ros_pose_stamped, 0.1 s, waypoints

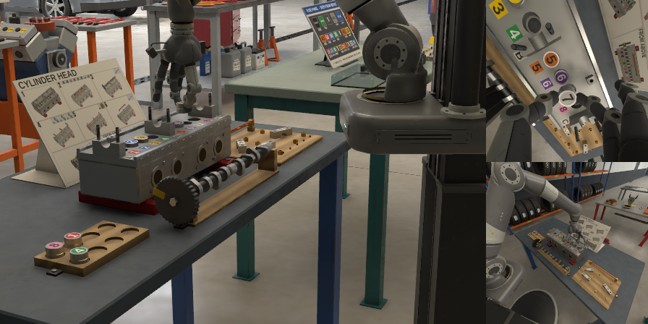R 552 -300 198, 3 -4 -100, 57 -82 4, 27, tips 0 -26 175, 30 95 177, 0 25 178, -30 95 176. Base. Camera 327 1646 614, 3 -96 -29, -100 -3 -1
pose: {position: {x: 0.5518, y: -0.3003, z: 0.1979}, orientation: {x: 0.954, y: 0.298, z: 0.007, w: 0.021}}
gripper: {position: 0.0273}
thumb: {thumb_x: 0.0000, thumb_y: -0.0256, thumb_z: 0.1750}
index: {index_x: 0.0303, index_y: 0.0948, index_z: 0.1766}
middle: {middle_x: 0.0000, middle_y: 0.0250, middle_z: 0.1776}
ring: {ring_x: -0.0303, ring_y: 0.0955, ring_z: 0.1759}
base: {forward: 0.0000, left: 0.0000, turn_left: 0.000}

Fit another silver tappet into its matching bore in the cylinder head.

pose: {position: {x: 0.5483, y: -0.3145, z: 0.1759}, orientation: {x: 0.955, y: 0.297, z: 0.009, w: 0.024}}
gripper: {position: 0.0126}
thumb: {thumb_x: 0.0000, thumb_y: 0.0048, thumb_z: 0.1623}
index: {index_x: 0.0303, index_y: 0.0947, index_z: 0.1766}
middle: {middle_x: 0.0000, middle_y: -0.0192, middle_z: 0.1538}
ring: {ring_x: -0.0303, ring_y: 0.0962, ring_z: 0.1759}
base: {forward: 0.0000, left: 0.0000, turn_left: -0.001}
